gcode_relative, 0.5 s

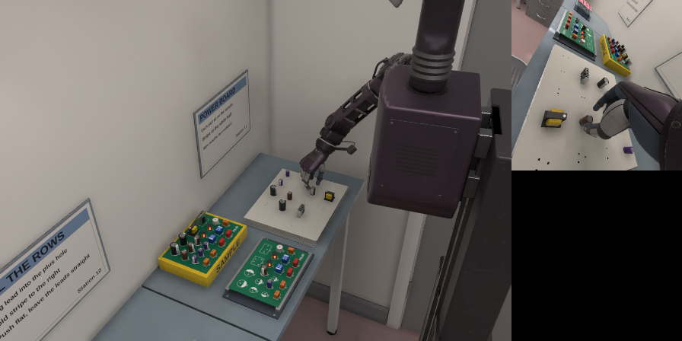R 322 -408 854, 0 0 -100, 60 80 0, 15, tips 12 20 105, 13 58 105, 5 37 62, -9 34 55, -18 33 50. Base. Camera 63 790 1792, 28 -76 -59, -94 -33 -3

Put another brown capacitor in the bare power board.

G91 G1 X0.2 Y-0.5 Z-11.4
